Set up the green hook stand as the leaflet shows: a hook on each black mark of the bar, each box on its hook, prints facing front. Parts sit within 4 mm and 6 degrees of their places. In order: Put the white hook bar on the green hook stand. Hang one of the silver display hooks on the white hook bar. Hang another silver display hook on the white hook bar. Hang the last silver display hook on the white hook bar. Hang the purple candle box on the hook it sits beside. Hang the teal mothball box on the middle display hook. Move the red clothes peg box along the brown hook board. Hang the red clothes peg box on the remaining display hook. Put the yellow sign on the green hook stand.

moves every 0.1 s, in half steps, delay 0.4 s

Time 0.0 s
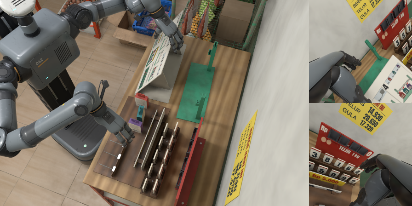C562 R465750358500600501580501439096t517487622i529606624m506607625r482607621e367730338 L513745461500600499421500561096t517513622i529394623m506393625r482393621e464753542

hold
R500494500 L500494500
R500480500e500482500 L500480500e500482500
R500464500e500464500 L500464500e500464500
R499452501e500454500 L499452501e500454500
R499450501e500454500 L499450501e501452499
R500452500e500454500 L500450500e501452499
R500464500e499458499 L500464500e499460501
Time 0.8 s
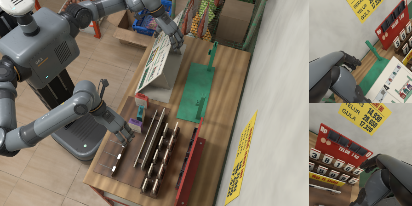C562 R465747357500600501580501439096t517487622i529606624m506607625r482607621e367728338 L513742461500600499421500561096t517513622i529394623m506393625r482393621e465752542

R500480500e497474500 L500480500e497476503
hold
hold
hold
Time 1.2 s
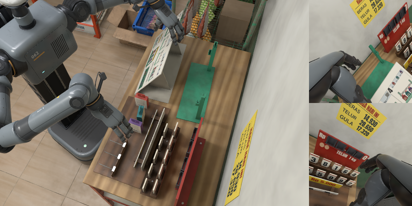C562 R464736358500600501580501439096t517487622i529606623m506607625r482607621e367716338 L513731461500600499421500561096t517513622i529394623m506393625r482393621e465739542

hold
hold
hold
Lr501511502
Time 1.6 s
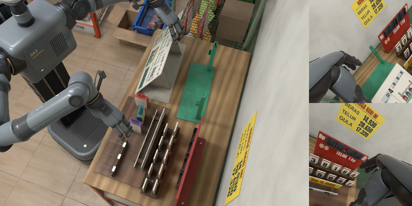C562 R465735358500600501580501439096t517487622i529606623m506607625r482607621e367715338 L513730461500600499421500561096t517513622i529394623m506393625r482393621e464738542

Lr504542495
Lr505563468
Lr504553450
Lr501526455
hold
Lr500501493
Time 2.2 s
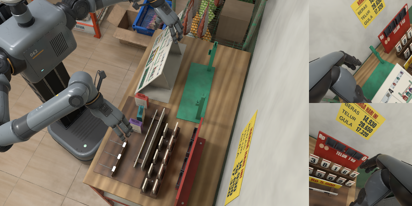C562 R465735358500600501580501439096t517487622i529606623m506607625r482607621e367715338 L513730461500600499421500561096t517513622i529394623m506393625r484420621e464738542

Lr500499495
R493484493 L496500487t500494502i499506501m500506500
R484460479 L489500467499498499500t500489502i499511501m500512500
R475438466 L479500441497498497500t500488502i499511501m500512500
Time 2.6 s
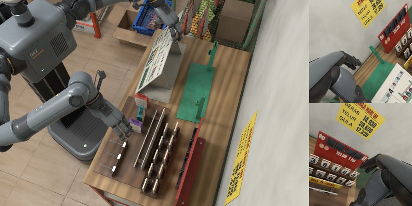C562 R465735358500600501580501439096t517487622i529606623m506607625r482607621e367715338 L513730461500600499421500561096t517513622i529394623m506393625r487461571e464738542

R467424457 L471500418496496496500t500488500i499512500m500512500
R464418454 L467500398496496493500t500490500i499512500m500512500e538470455
R465416453 L464502389496496493500t500491500i499511500m500512500e546476434
R468418456 L463504385495494494500t500489500i499511500m500512500e548486422
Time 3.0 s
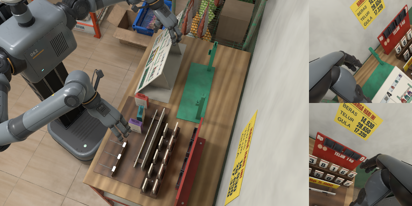C562 R463729355500600501580501439096t517487622i529606623m506607625r482607621e366713337 L511730457500600499420501560087t517505624i528403625m506401625r487460567e465737541

R469420457 L465508384492494494500t500490500i499511500m500512500e544498411
R473432465 L466512388492494491500t500491500i499512500m500512500e537508404
R479448473 L465520394493494493500t500491500i499512500m500512500
R485468484 L467530401493494493500t500491500i499511500m500511500
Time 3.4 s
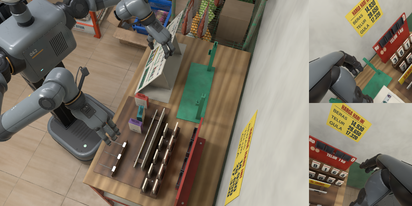C562 R455712345500600501580500439096t517487622i529606623m506607625r482607621e360706337 L504730435505600497418506558061t517493624i527416625m506416625r487460567e473731532

L469538409493494493500t500490500i499506500m500505500
R500498500 L473552417495494491500t500495500i500502500m500501500
L475568422495494491500t500490497i499507498m500506498r500500499
L476582429495494491500t500497500i500501500m500502500r500501500
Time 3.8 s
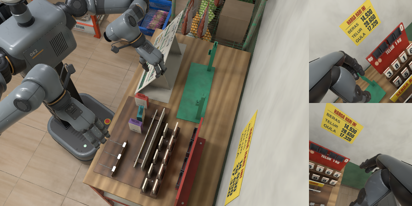C562 R450698338500600501580500439096t517487622i529606623m506607625r482607621e358700337 L496733411511599494416513553035t517482624i526431625m506430625r487460567e482731511

L478592437495494491500t500495499i500503499m500502499r500500499
L481602447495494491500t501485496i499507498m500506498r500500498
L485610457495494491500t500499500i500499500m500499500r500499500e483542475
L486614461495494491500t500495499i500501500m500503500r500500499e481540476
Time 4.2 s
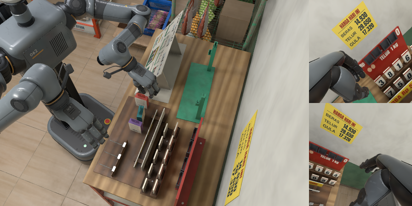C562 R450697338500600501580500439096t517487622i529606623m506607625r482607621e358700338 L490748391519598491415521548016t517470623i525439624m506438624r487460566e482738492

L488614465495494491500t499508503i500494502m500496502r500500502e477544475
L487616468495494491500i500497501e474546475
L487616468496494493500r500500501e470544470
L487612468496494493500t500502500e469542469
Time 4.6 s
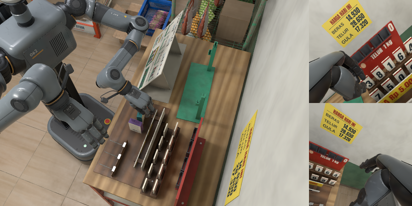C562 R450697338500600501580500439096t517487622i529606623m506607625r482607621e358700338 L487768381525596489414527544008t517464622i525441623m506439623r487459565e479745486

L490604471496496493500e468538467
L492586480e473530476
L498564491499498499500e481522488
L499538499e489512494
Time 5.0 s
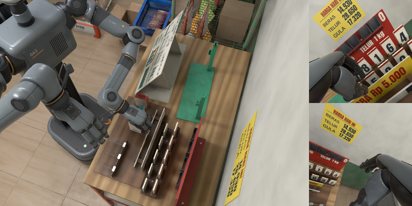C562 R450697338500600501580500439096t517487622i529606623m506607625r482607621e358700338 L484796373532594487415535539017t517470624i525437625m506436625r487460567e472757478

hold
hold
L501500501
hold
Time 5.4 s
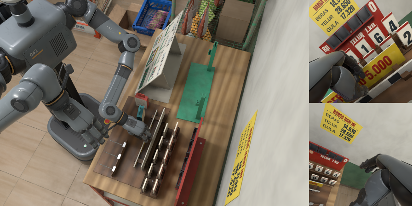C562 R450698337500600501580500439096t517487622i529606623m506607625r482607621e358700338 L483810370535593487415537537017t517470624i525437625m506436625r487460567e468761474

L501510501500500497500
L499524501500502494500
L497534503
L499534501t500499500i500501500m500501500
L500528500t500495500i499506500m500505500
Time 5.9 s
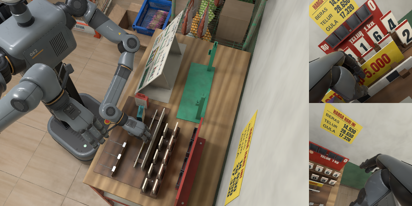C562 R450698338500600501580500439096t517487622i529606623m506607625r482607621e358700338 L483810370535593486415537537017t517470624i525437625m506436625r487460567e467762474

L501516499
L503508500t500495500i499506500m500506500
Lt500495500i499506500m500506500
Lt500496500i499506500m500506500
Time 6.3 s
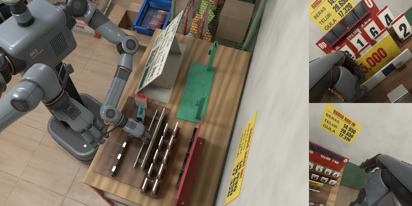C562 R450697338500600501580500439096t517487622i529606623m506607625r482607621e358700338 L483817370537592486416539538017t517470624i525437625m506437625r487460567e465764474

Lt500501500i500502500m500506500
Lt501491497i500506498m500504498
Lt503477490i499512494m500509494r500500497
Lt505465482i499518491m500514490
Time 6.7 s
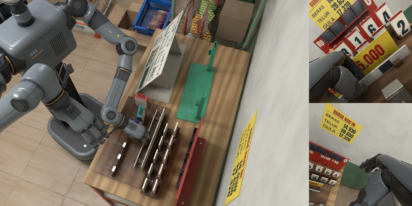C562 R450697338500600501580500439096t517487622i529606623m506607625r482607621e358700338 L484819370537592486416539538005t517465624i524443625m506443625r487460567e465765474

Lt505465482i499518491m500515491r500500497
Li498519491m500515491r500500497
L500486500r500500497
L500468500r500500497
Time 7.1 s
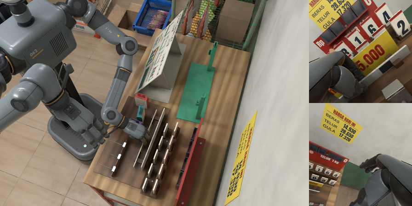C562 R450698337500600501580500439096t517487622i529606623m506607625r482607621e358700338 L484819370537592486416539538000t517463623i524446625m506447624r487460565e465765474

L500446500r500500497e517480504
L500430500e522474504
L500420500r500499497e520476504
L500418500e518476502
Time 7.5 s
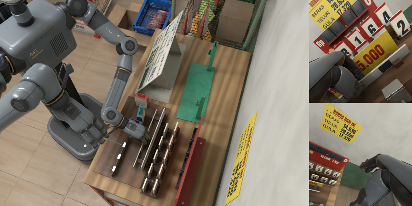C562 R450698338500600501580500439096t517487622i529606623m506607625r482607621e358700338 L483817370537592486416539538000t516462623i524446625m506447624r487460561e466764474

L500418500e517474501
L500420500r500499499e514476498
L499432501e511478498
L499448501
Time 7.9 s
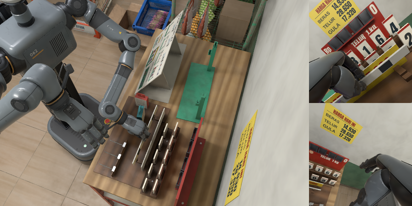C562 R450698338500600501580500439096t517487622i529606623m506607625r482607621e358700338 L484804370537592486416539538000t516462623i524446625m506447624r487459559e469760475

L499468499
hold
hold
hold
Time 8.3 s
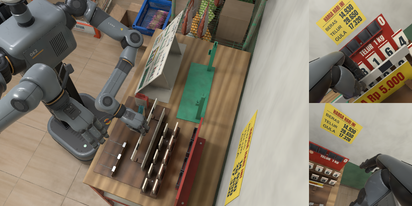C562 R450697338500600501580500439096t517487622i529606623m506607625r482607621e358700338 L483788371537592486416539538000t516462623i524446625m506447624r487458557e472755475

L501498501
L504490504
L511482512
L527484527
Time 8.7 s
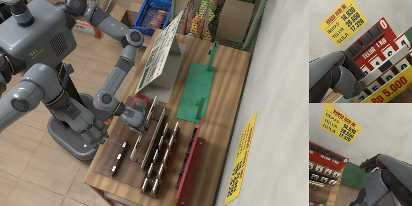C562 R450698337500600501580500439096t517487622i529606623m506607625r482607621e358700338 L483784370537592486416539538000t516462623i524446625m506447624r487458557e473754474

L546488545503500503500
L562488560503498506500e524482568
L572490573503498506500e523476579
L576488574503498506500e517474582
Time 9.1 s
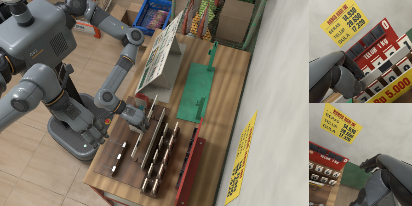C562 R449698337500600501580500439096t517487622i529606623m506607625r482607621e358700338 L485782372537592486416539538000t516462623i524446625m506447624r487458557e473753475

L576488574502498509500e512474578
L574488573502496509500e508472574
L576490574504496507500e504470572
L577488573503498506500e500466568
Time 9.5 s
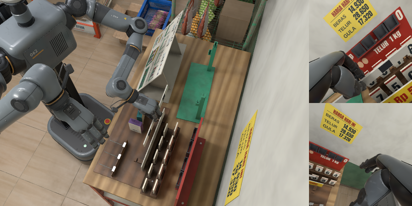C562 R450697338500600501580500439096t517487622i529606623m506607625r482607621e358700338 L499780385533594488414535538000t516462623i524446625m506447624r487458557e478750489

L577488576504498507500e497464565
L577488576504496507500e494464559
L576488574504496507500e493464552
L576488572503498506500e492466545
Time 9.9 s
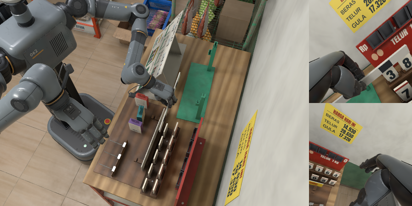C562 R450698338500600501580500439096t517487622i529606623m506607625r482607621e358700338 L518778403527596491411528536000t516462623i524446625m506447624r487458557e479742509

L576490572503498506500e491468541
L579490575503496506500e490470536
L575490570501498507500e492476526
L564492561501498504500e495478518
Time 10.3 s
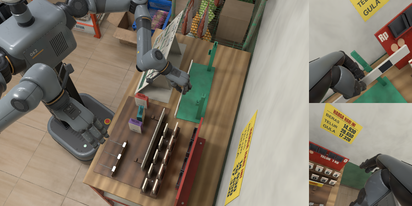C562 R450698338500600501580500439096t517487622i529606623m506607625r482607621e358700338 L532776418522597494409523535000t516462623i524446625m506447624r487458557e479736518

L552496548503498503500
L537506523
L525512504
L511512498500500500500
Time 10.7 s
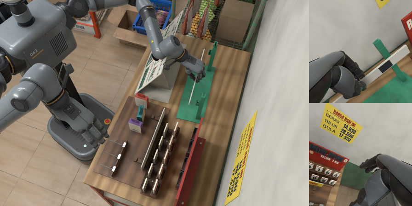C562 R450697338500600501580500439096t517487622i529606623m506607625r482607621e358700338 L549774433517599496407517534000t516462623i524446625m506447624r487458557e477730525

hold
hold
hold
hold
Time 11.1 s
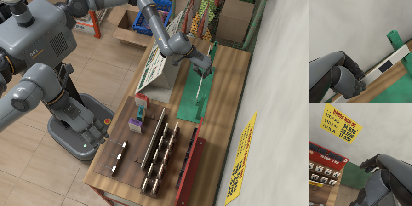C562 R450697338500600501580500439096t517487622i529606623m506607625r482607621e358700338 L557776437516599497407516533000t516462623i524446625m506447624r487458557e477729526

L507500493500498503500
L513502491497498506500
L510502493
hold
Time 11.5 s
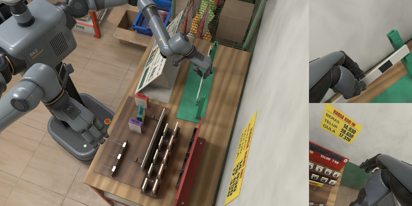C562 R450697338500600501580500439096t517487622i529606623m506607625r482607621e358700338 L557776437516599496407516533000t516462623i524446625m506447624r487458557e477729525

Lt507467483r500499500
hold
hold
hold
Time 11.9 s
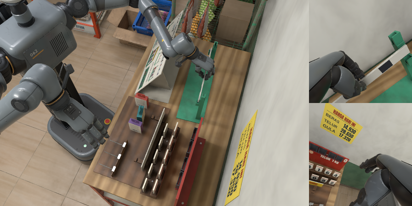C562 R450698337500600501580500439096t517487622i529606623m506607625r482607621e358700338 L559777436513599495406514532000t516462623i524446625m506447624r487458557e478730523

L500500500501500501500
L500502500
L500504500500502503500
L499506501
L500506503
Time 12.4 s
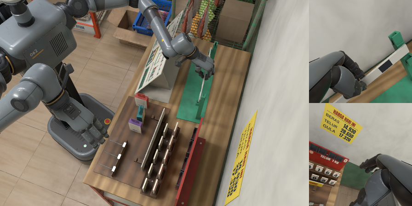C562 R450698338500600501580500439096t517487622i529606623m506607625r482607621e358700338 L558777436513599495406514532000t517462623i524446625m506447624r486457557e478730523

L500504506
L501504507
L500504506
L500508503
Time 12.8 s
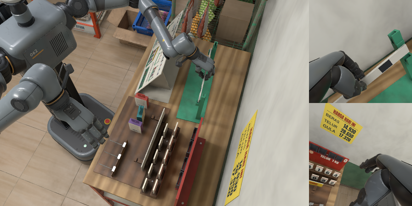C562 R450697338500600501580500439096t517487622i529606623m506607625r482607621e358700338 L558778436511599495406512533000t517462623i524446625m506447624r486457557e478730523

L500508500
L500510500501500499500
L499510499503500497500
L499510499504500499500
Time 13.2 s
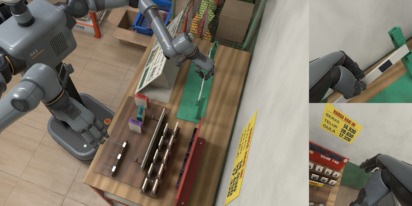C562 R450697338500600501580500439096t517487622i529606623m506607625r482607621e358700338 L559779437511599495406512533000t517462623i524446625m506447624r486457557e478731523

L499510499
L499510499
hold
hold
